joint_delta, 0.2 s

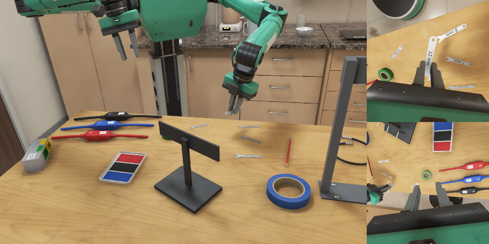R joints 105 55 -93 99 -81 86 -111, 620 -305 1204, 14 13 -98, -42 -89 -17, 34. L joints 75 11 -82 59 -91 87 -13, 684 17 969, -19 -15 -97, 84 49 -24, 12. Torso joints 742. Camera 1522 -428 1458, -83 25 -49, 33 94 -8

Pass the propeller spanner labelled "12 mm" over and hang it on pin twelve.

R492475507495486465592500 L505483533433548522552488
